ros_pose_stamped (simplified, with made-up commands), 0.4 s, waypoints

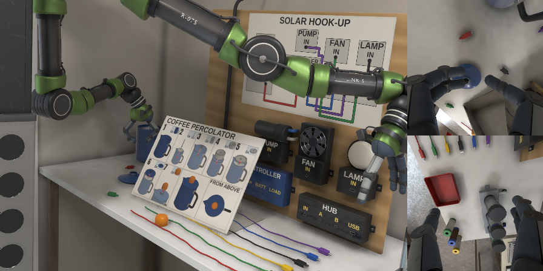R 545 -693 1064, 1 1 -100, 100 4 1, 126, tips 0 -75 146, 12 74 147, -12 74 147. L 487 310 947, 0 0 -100, 90 -43 0, 31, tips 0 24 129, 12 -24 130, -12 -23 130. Base. Camera -375 -1247 1382, 59 78 -22, 81 -59 7
right_pose: {position: {x: 0.5449, y: -0.6927, z: 1.0645}, orientation: {x: -0.693, y: -0.721, z: -0.010, w: 0.000}}
right_gripper: {position: 0.1261}
right_thumb: {thumb_x: 0.0000, thumb_y: -0.0749, thumb_z: 0.1456}
right_index: {index_x: 0.0115, index_y: 0.0737, index_z: 0.1467}
right_middle: {middle_x: -0.0115, middle_y: 0.0737, middle_z: 0.1467}
left_pose: {position: {x: 0.4872, y: 0.3098, z: 0.9466}, orientation: {x: 0.846, y: 0.534, z: -0.001, w: 0.001}}
left_gripper: {position: 0.0307}
left_thumb: {thumb_x: 0.0000, thumb_y: 0.0243, thumb_z: 0.1290}
left_index: {index_x: 0.0115, index_y: -0.0238, index_z: 0.1304}
left_middle: {middle_x: -0.0115, middle_y: -0.0232, middle_z: 0.1300}
base: {forward: 0.0000, left: 0.0000, turn_left: 0.000}

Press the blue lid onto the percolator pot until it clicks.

right_pose: {position: {x: 0.5449, y: -0.6924, z: 1.0648}, orientation: {x: -0.694, y: -0.720, z: -0.010, w: 0.001}}
right_thumb: {thumb_x: 0.0000, thumb_y: -0.0748, thumb_z: 0.1456}
right_index: {index_x: 0.0115, index_y: 0.0736, index_z: 0.1468}
right_middle: {middle_x: -0.0115, middle_y: 0.0736, middle_z: 0.1468}
left_pose: {position: {x: 0.4302, y: 0.2420, z: 0.8758}, orientation: {x: 0.865, y: 0.502, z: 0.001, w: 0.001}}
left_gripper: {position: 0.0308}
left_thumb: {thumb_x: 0.0000, thumb_y: 0.0244, thumb_z: 0.1287}
left_index: {index_x: 0.0115, index_y: -0.0240, index_z: 0.1306}
left_middle: {middle_x: -0.0115, middle_y: -0.0238, middle_z: 0.1310}
base: {forward: -0.0001, left: 0.0000, turn_left: 0.000}
